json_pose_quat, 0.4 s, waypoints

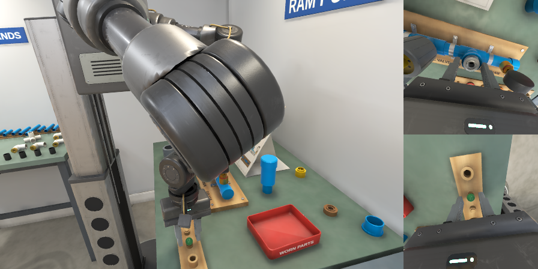R 202 -342 38, -1 0 -100, -98 -20 1, 36. L 321 -54 102, 0 0 -100, 12 -99 0, 49. Base. Camera 216 -767 491, 8 92 -38, 99 -11 -6
{"right": {"position": [0.202, -0.342, 0.038], "rotation": [0.001, 0.776, -0.631, -0.003], "gripper": 0.036}, "left": {"position": [0.321, -0.054, 0.102], "rotation": [0.000, -0.998, -0.063, 0.002], "gripper": 0.049}, "base": [0.000, 0.000, 0.000]}

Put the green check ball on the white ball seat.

{"right": {"position": [0.202, -0.342, 0.032], "rotation": [0.000, 0.776, -0.631, -0.003], "gripper": 0.013}, "left": {"position": [0.302, -0.044, 0.131], "rotation": [0.000, -0.998, -0.065, 0.000], "gripper": 0.074}}
